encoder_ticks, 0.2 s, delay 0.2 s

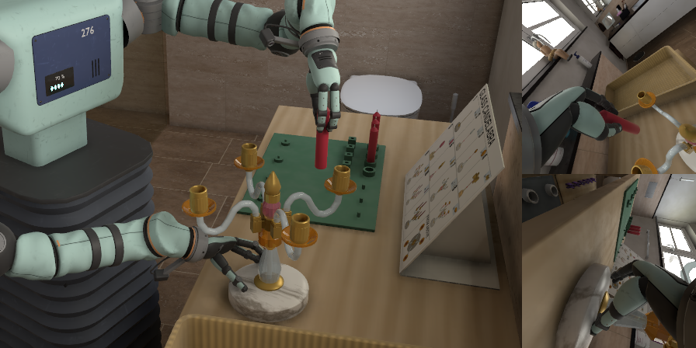R joints 40 29 -69 94 4 -27 -4, 469 36 37, 80 14 -59, -12 99 8, 78, tips 3 -5 104, 14 87 104, 3 84 106. L joints 76 40 -37 89 94 -92 41, 577 69 367, 9 -6 -99, -75 65 -10, 12, tips 13 -26 104, 21 -51 105, 5 -51 106. Torso joints 290. Base. Camera 1036 -834 818, -47 74 -48, 84 55 2
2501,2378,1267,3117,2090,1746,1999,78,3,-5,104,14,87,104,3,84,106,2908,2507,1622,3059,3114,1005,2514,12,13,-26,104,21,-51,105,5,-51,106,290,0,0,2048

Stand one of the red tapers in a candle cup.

2501,2375,1264,3106,2092,1748,1999,75,13,-3,105,18,83,106,3,84,106,3004,2342,1619,2856,3095,1046,2376,0,13,-40,100,19,-44,103,5,-44,103,290,0,0,2048
